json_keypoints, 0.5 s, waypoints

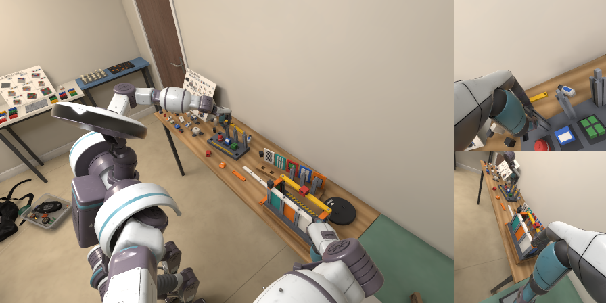R 430 -568 344, 0 0 -100, 71 70 0, 119, tips 21 -14 152, 30 130 154, 6 130 154. L 785 358 132, 3 0 -100, -98 -19 -3, 5, tips 22 -39 153, 24 -73 155, 9 -56 78. Camera 105 -689 1065, 39 62 -68, 78 -61 -11
{"right": {"points": [430.0, -567.7, 463.9, 381.0, -616.9, 343.9, 479.6, -518.9, 343.9], "thumb": [21.4, -13.7, 151.9], "index": [29.9, 129.7, 153.6], "middle": [5.8, 130.3, 154.5]}, "left": {"points": [781.4, 357.6, 252.4, 772.8, 355.8, 132.1, 797.1, 360.5, 132.8], "thumb": [22.3, -39.3, 153.1], "index": [24.0, -73.2, 154.9], "middle": [8.7, -55.5, 78.3]}}

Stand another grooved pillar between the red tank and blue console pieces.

{"right": {"points": [430.1, -567.9, 463.8, 381.0, -617.0, 343.7, 479.7, -519.1, 343.8], "thumb": [21.2, -13.5, 151.9], "index": [30.0, 129.5, 153.6], "middle": [5.7, 130.2, 154.5]}, "left": {"points": [780.8, 357.6, 250.7, 771.5, 355.6, 130.3, 797.2, 360.6, 131.1], "thumb": [22.2, -38.2, 153.1], "index": [23.9, -74.5, 155.0], "middle": [8.7, -55.5, 78.2]}}
